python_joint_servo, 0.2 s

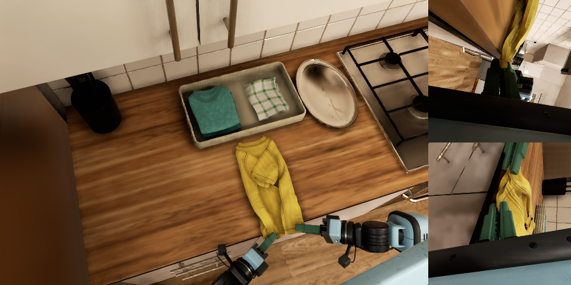R joints 88 45 -76 129 -141 36 122, 462 -3 918, 43 80 -41, 20 36 91, 4. L joints 69 60 -61 130 -121 17 -86, 459 87 917, 45 -85 -25, 13 -22 97, 4. Torso joints 375. Base. Camera 358 306 1944, 40 -13 -91, -29 -96 1
right.servo_j([1.534, 0.787, -1.321, 2.255, -2.465, 0.628, 2.127])
right.gripper.move(0.004)
left.servo_j([1.206, 1.048, -1.057, 2.271, -2.114, 0.301, -1.502])
left.gripper.move(0.004)
torso.move(0.375)
base.move(0.000, 0.000, 0.000)

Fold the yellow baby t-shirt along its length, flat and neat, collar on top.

right.servo_j([1.505, 0.796, -1.310, 2.278, -2.507, 0.630, 2.158])
right.gripper.move(0.002)
left.servo_j([1.187, 1.059, -1.040, 2.293, -2.135, 0.311, -1.482])
left.gripper.move(0.001)
